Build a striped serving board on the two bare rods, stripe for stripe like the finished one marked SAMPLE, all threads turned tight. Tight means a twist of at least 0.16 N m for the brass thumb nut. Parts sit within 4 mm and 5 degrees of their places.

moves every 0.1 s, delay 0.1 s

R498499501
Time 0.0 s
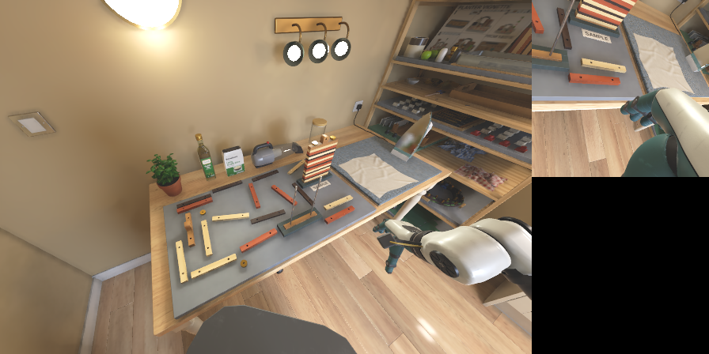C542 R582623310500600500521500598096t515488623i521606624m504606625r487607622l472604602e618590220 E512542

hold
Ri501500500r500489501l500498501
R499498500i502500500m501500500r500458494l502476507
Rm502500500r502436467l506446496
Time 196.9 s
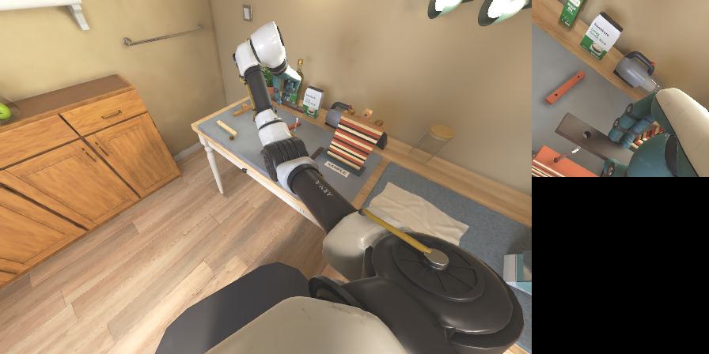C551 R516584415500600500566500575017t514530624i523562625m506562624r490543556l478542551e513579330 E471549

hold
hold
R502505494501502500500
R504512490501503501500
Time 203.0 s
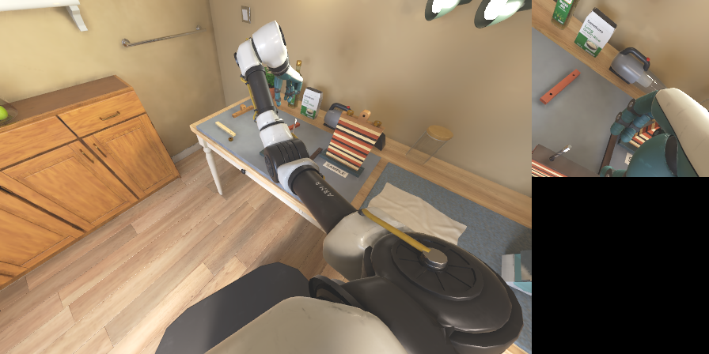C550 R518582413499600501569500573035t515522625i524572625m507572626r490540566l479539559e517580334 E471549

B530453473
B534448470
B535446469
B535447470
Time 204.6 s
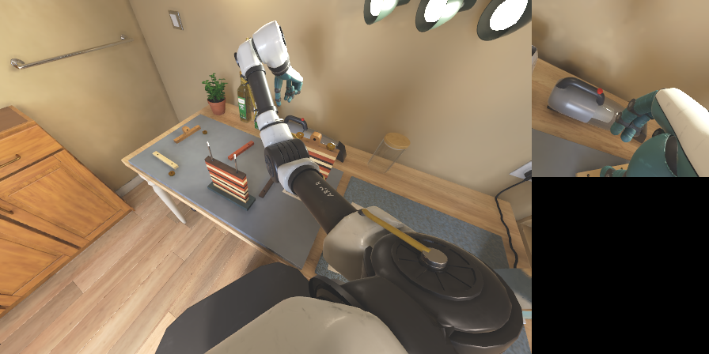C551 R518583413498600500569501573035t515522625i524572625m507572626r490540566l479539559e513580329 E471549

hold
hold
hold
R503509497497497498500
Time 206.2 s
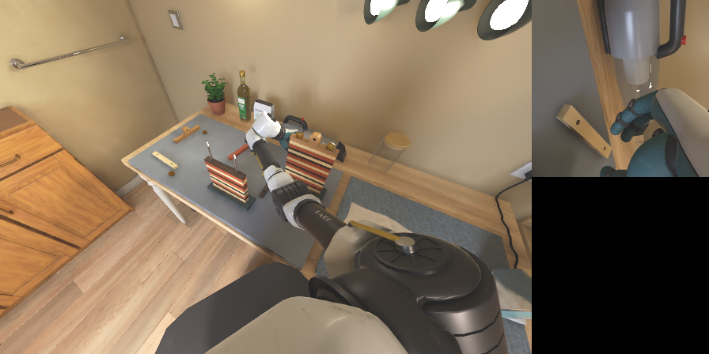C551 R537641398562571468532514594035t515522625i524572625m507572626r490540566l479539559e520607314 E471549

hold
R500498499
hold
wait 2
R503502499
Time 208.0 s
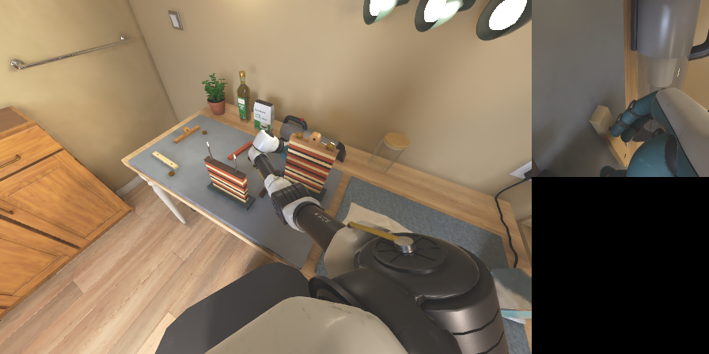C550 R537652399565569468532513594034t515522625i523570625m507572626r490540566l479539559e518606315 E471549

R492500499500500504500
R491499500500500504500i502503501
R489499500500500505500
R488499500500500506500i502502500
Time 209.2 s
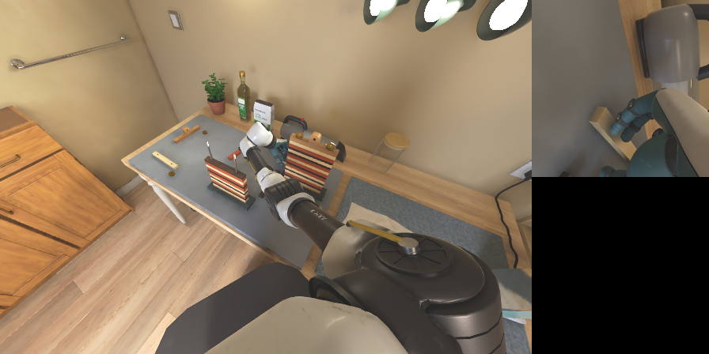C550 R521652402545584470529518594035t515522625i524571625m507572626r490540566l479539559e514602317 E471549

R480500502500500509500i501503501
R480500501500500510500
R480500501501500510500
R480500501501500509500i501504501
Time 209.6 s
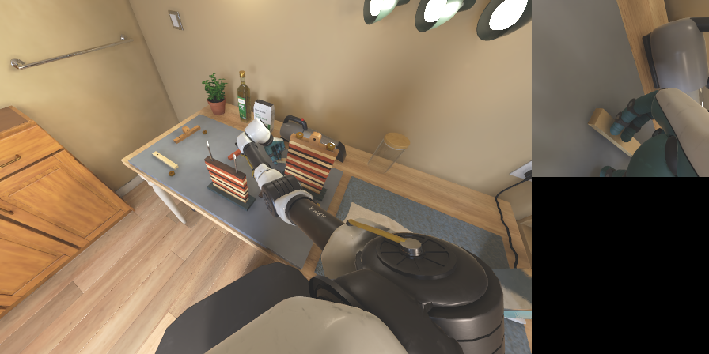C550 R514652403535589471527520594035t515522625i524571625m507572626r490540566l479539559e512601317 E471549

R479500501501500509500
R480500502500500509500
R480500502500500510500
R480500502500499509500
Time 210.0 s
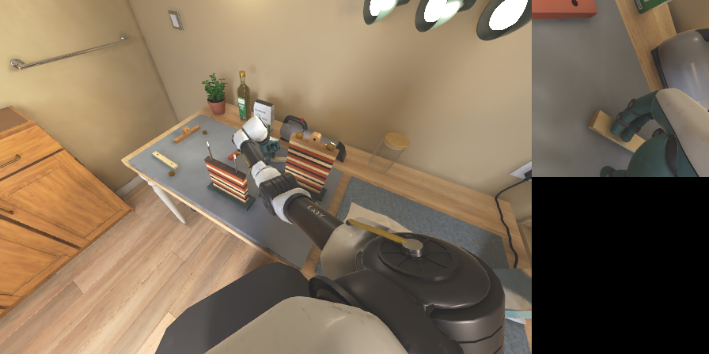C550 R506652405524593472525522594035t515522625i524572625m507572626r490540566l479539559e510598318 E471549

R481501501501499509500
R481501501501500509500
R481501501500500509500
R482500501500500509500
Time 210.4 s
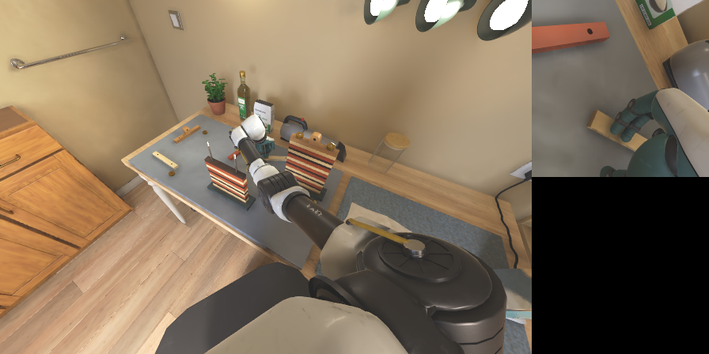C550 R498652406514595473522523595035t515522625i524572625m507572626r490540566l479539559e509597319 E471549

R484500500500500507500
R490500499500500505500
R495498498i500502500
R498494498
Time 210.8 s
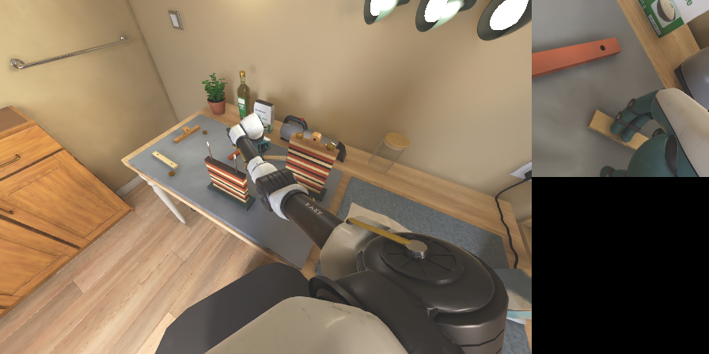C551 R494652407507596474520525595035t515522625i524573626m507572626r490540566l479539559e508596319 E471549

R499489498
R499481498
R500475498i499498500
R500480498
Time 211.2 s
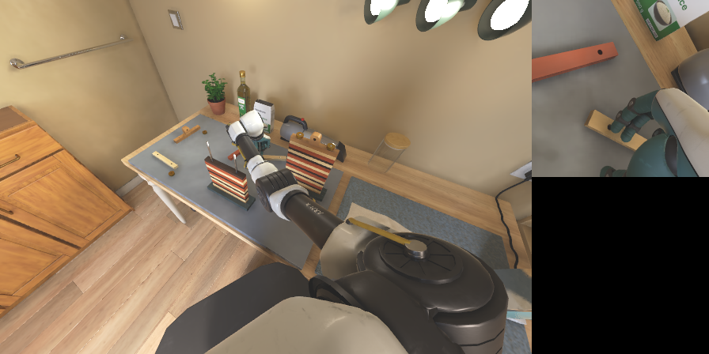C551 R494647406507596473520525595036t515522625i524574626m507572626r490540566l479539559e509596318 E471549

hold
R500497499i500499500
hold
hold
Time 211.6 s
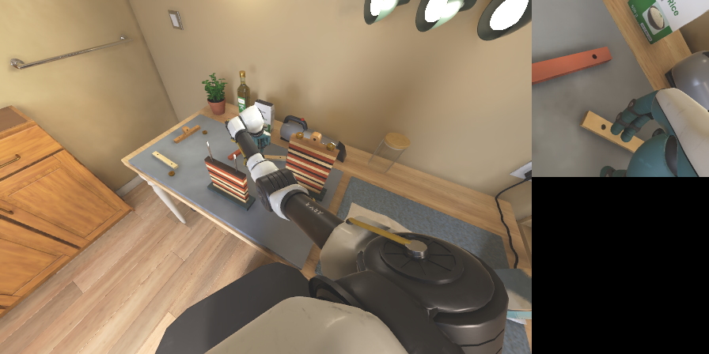C551 R494645406507596473520525595035t515522625i523572626m507572626r490540566l479539559e508596319 E471549

hold
R505499501504498501500
R510501504509496503500
R518504507514493504500
R521504509517492506500
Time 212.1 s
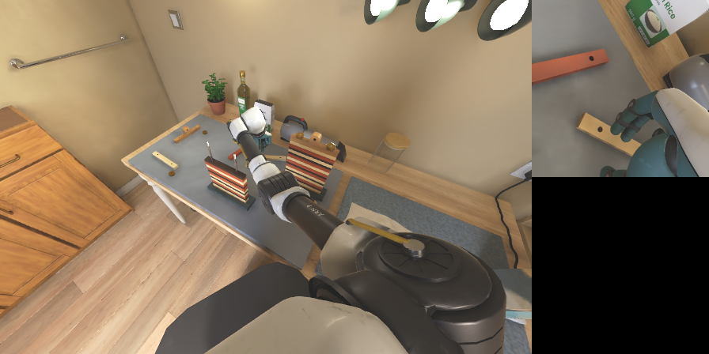C551 R496646408506598480516519597035t515522625i524572626m507572626r490540566l479539559e513602316 E471549

R520504509516493505500
R514503506512495504500
R507500503506497502500
hold
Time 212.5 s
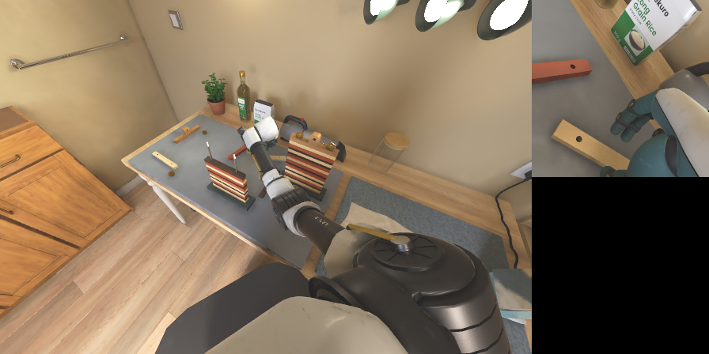C551 R502648412501600499507501600035t515522625i524572626m507572626r490540566l479539559e521610311 E471549

hold
hold
R499506499
R499513500
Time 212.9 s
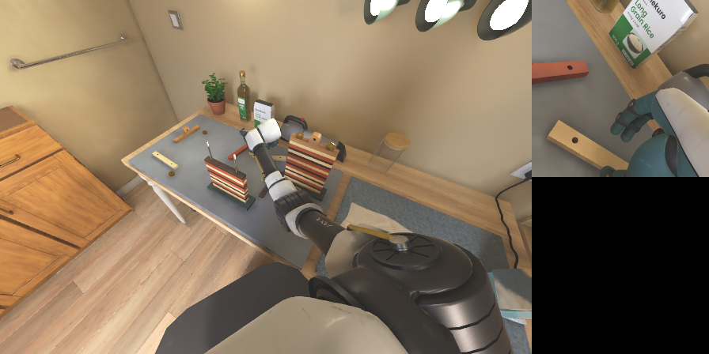C551 R503648413500600500506500600035t515522625i524572626m507572626r490540566l479539559e521610311 E471549

R499517500
R500515500501500501500t500506500i500493500m500494500
R500513499i500489500
R500510499t500506500i500494500m500494500
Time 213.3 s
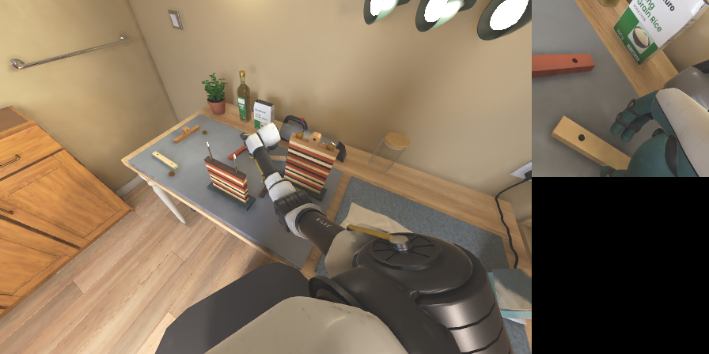C551 R503654413500600500506500600029t515525625i524569626m507569626r490540566l479539559e521611311 E471549

R500504499t500506500i500495500m500494500
Rt500505499i500497499m500497499
Rt501512496i499493498m499495497r500500498l500500498
Rt502520493i498490496m499492496r500500497
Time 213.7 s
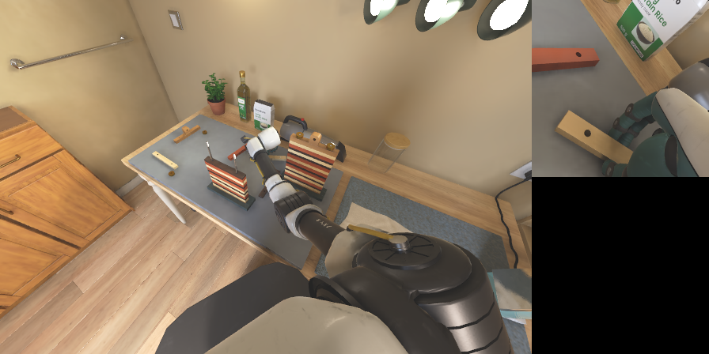C551 R503657413499600500506500600019t515529625i524563626m507564625r490540566l479539559e521611311 E471549

Rt502521492i498490496l501500497
Rt502520493i499488496m500491496r500500497
Rm500491497r500500497l501500498
Rr500500497l500500498
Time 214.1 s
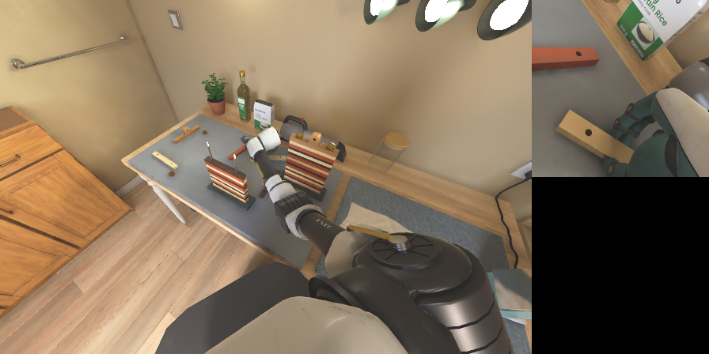C551 R503657413499600500506500600017t515531624i524563625m506563625r490540562l479539556e521611310 E471549

Rr500500497l500500498
hold
Rr500501497l500501498
R499492499
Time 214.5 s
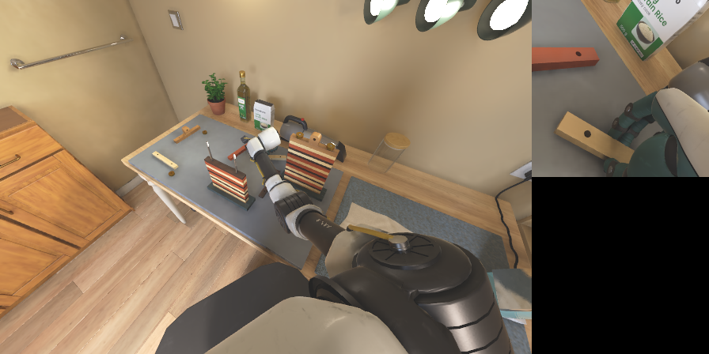C551 R503657413499600500506500600017t515531624i525562625m507563625r490540559l479540554e521611311 E471549

R499482499
R501465499500502500500t503519493r499501498l500501498
R505449499500506500500
R508438499500512500500
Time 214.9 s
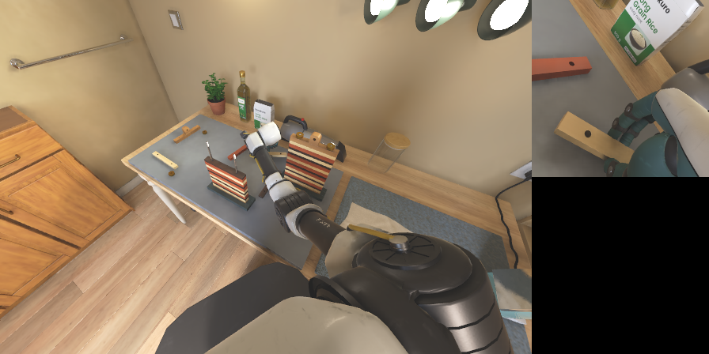C551 R504646413499600500509500600017t515531624i525562625m507563625r490541556l478541551e521610311 E471549

R511432499500517499500r500502499
R512432499500520499500
R513431499500521500500
R514429499499521500500
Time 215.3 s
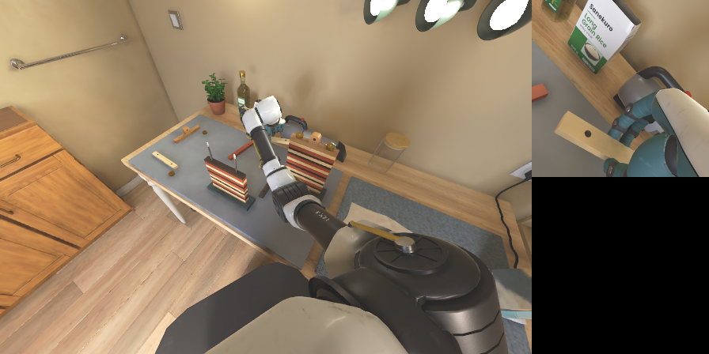C551 R508621413500600501533499594017t515531624i525562625m507563625r490543556l478541551e519603317 E471549

R514428499499521500500
R513431499499520500500
R512434498500519500500
R511443498500516499500
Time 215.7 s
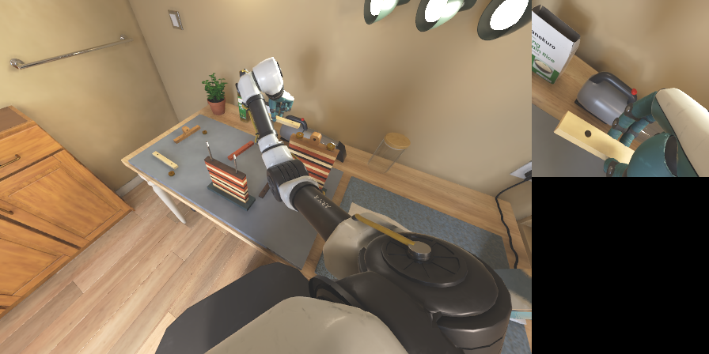C551 R513595413499600500557500582017t515531624i525562625m507563625r490543556l478541551e514588326 E471549

R508457498500512499500
R504474498500507499500
R501487499500504500500
R500495499
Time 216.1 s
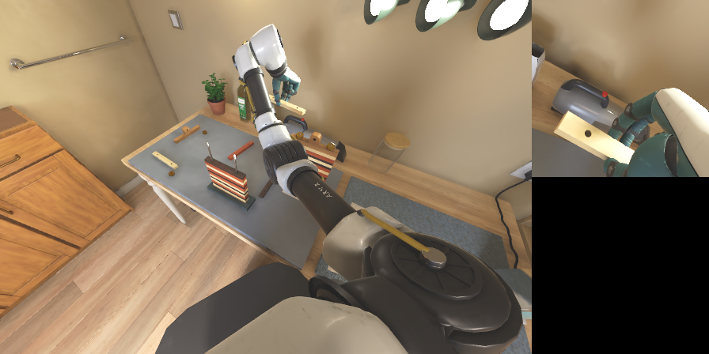C551 R516584413500600500566500575017t515531624i525562625m507563625r490543556l478541551e512580329 E471549

R500498499500500500500
R500498498t504519494i497488496
hold
B496505503
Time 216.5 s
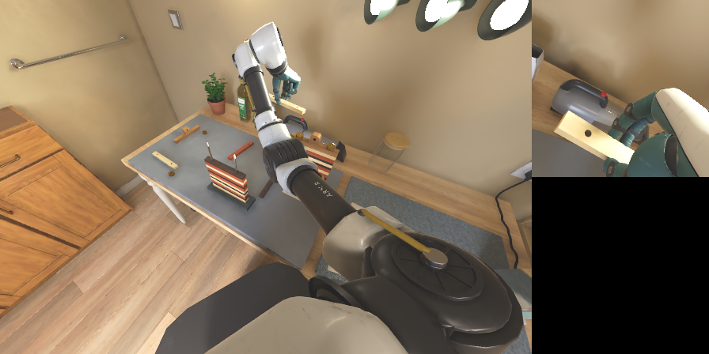C551 R516584413500600500566500575017t516531624i524562625m506563625r490543556l478541551e513579329 E471549

B490513508
B483523513
B477532518
B471539523
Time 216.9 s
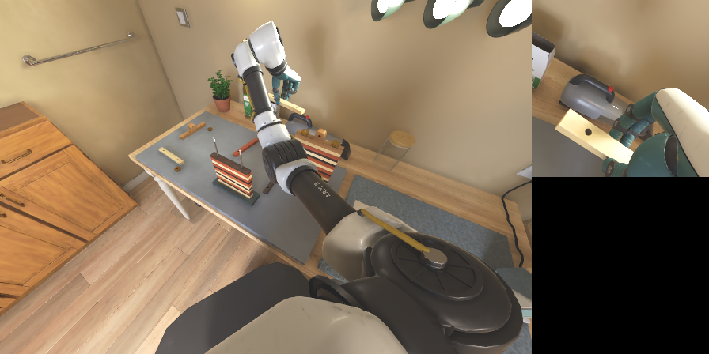C551 R515584412500600500566500575017t516530624i523562625m506562625r490543556l478541551e511580327 E471549

B467543526
B465545527
B465546527
B466544526
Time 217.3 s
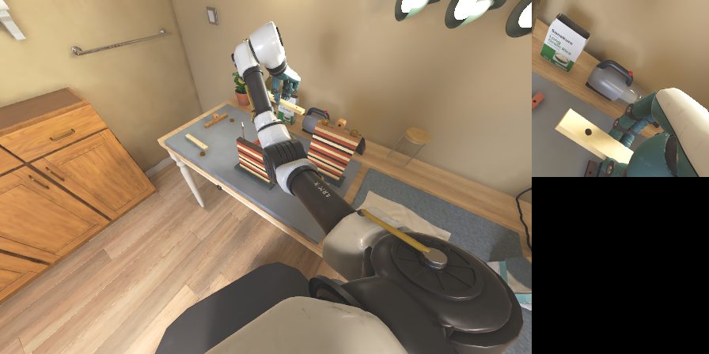C551 R516583413500600500566500575017t516530624i523562625m506562625r490543556l478541551e513580329 E471549

Rt502520494 B470540524
B474535521
B479528516
B486519511
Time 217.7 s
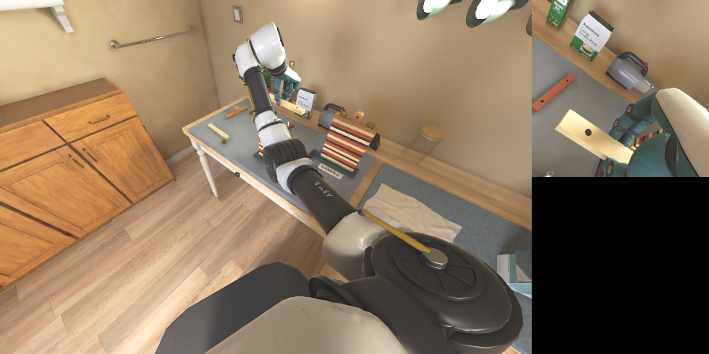C550 R516583414500600500566500575017t516530624i523562625m506562625r490543556l478541551e514579330 E471549

B493509506
hold
hold
hold
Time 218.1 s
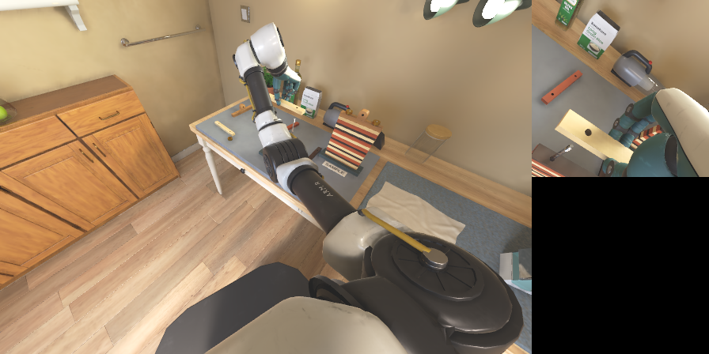C551 R516584414500600500566500575017t516530624i523562625m506562625r490543556l478541551e513579329 E471549

hold
hold
hold
Rt501520493
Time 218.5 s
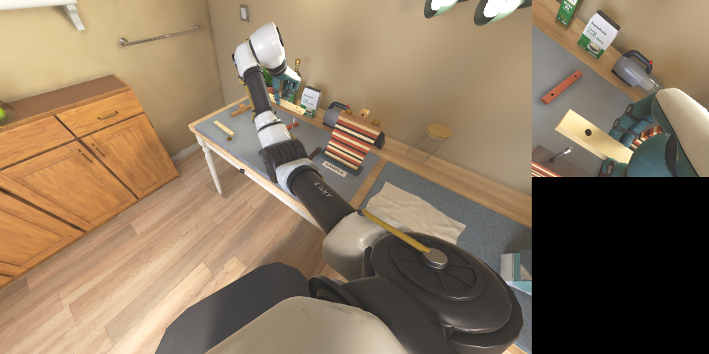C551 R516583413500600500566500575017t516530624i523562625m506562625r490543556l478541551e513580329 E471549

hold
hold
hold
R497505495501501499500
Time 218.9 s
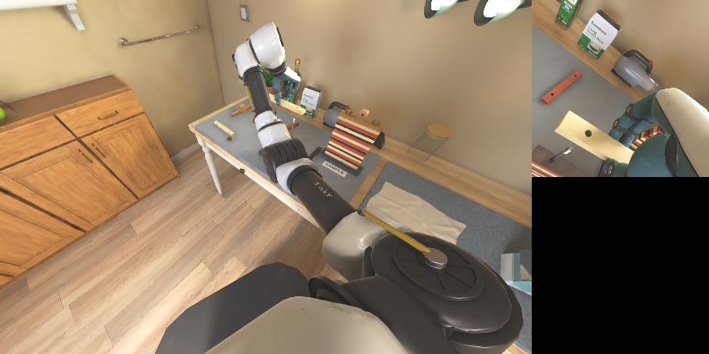C551 R516584413500600500566500575017t515531624i523562625m506562625r490543556l478541551e512580329 E471549

R494512492
R494515493501501498500
R497511496
R500508498
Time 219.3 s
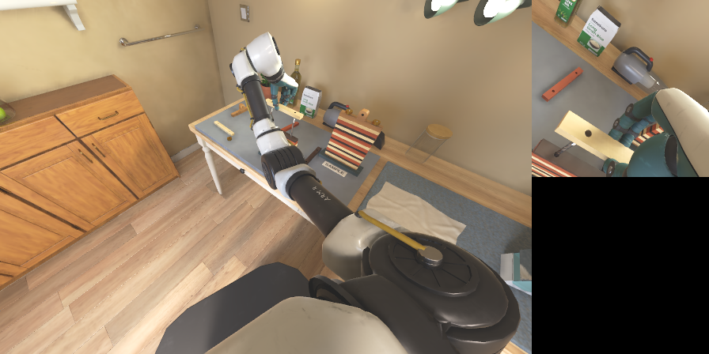C551 R514589412502600501567498574017t515531624i523562625m506562625r490543556l478541551e512584327 E471549

R501507499
R500506499
R499505499
R499502498
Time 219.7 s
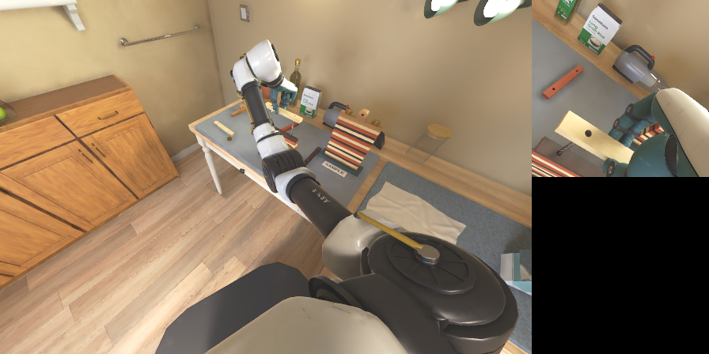C551 R514592412502600501567498574017t515531624i523562625m506562625r490543556l478541551e512586326 E471549

hold
hold
hold
R501498500499500502500
R502501500497501503500
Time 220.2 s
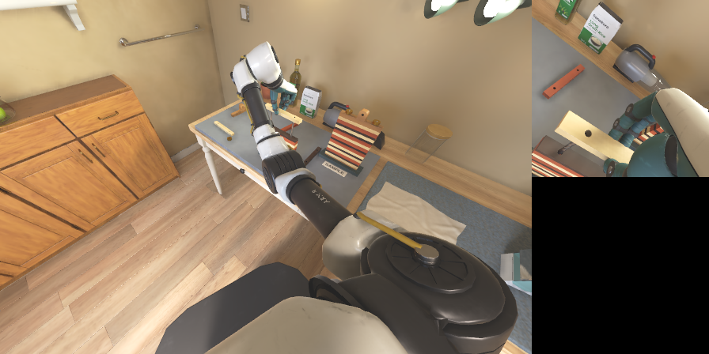C551 R515593412501600501567499574017t515531624i523562625m506562625r490543556l478541551e512586326 E471549

R502517500
R500532499
R499529499
R499513498
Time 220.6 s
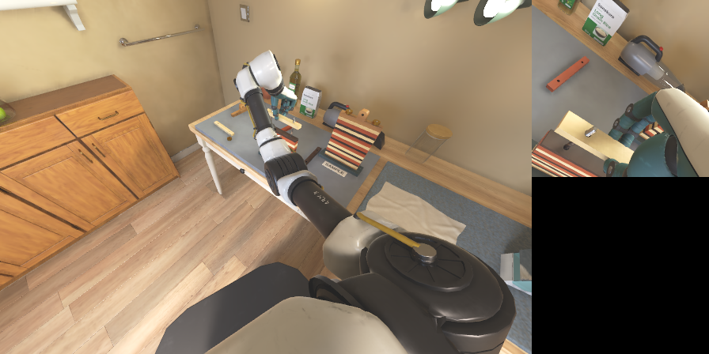C551 R515602412499600498568502573017t515530624i523562625m506562625r490543556l478541551e514590325 E471549

hold
R500498498
hold
hold
hold
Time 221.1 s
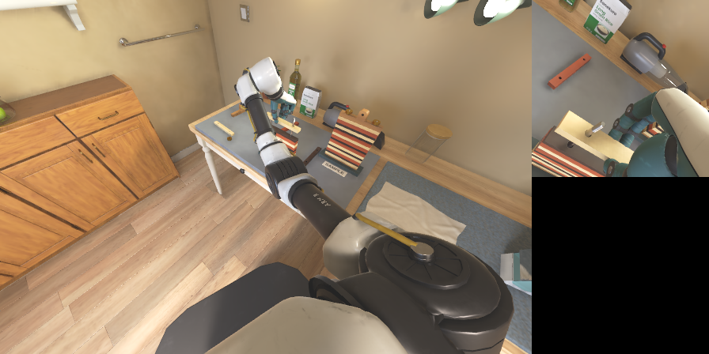C551 R515603412499600498568502574017t515530624i523562625m506562625r490543556l478541551e514590325 E471549

R498509498502500498500
R497520497503500497500
R497526496
R499519498t502515495i499491497m500494497
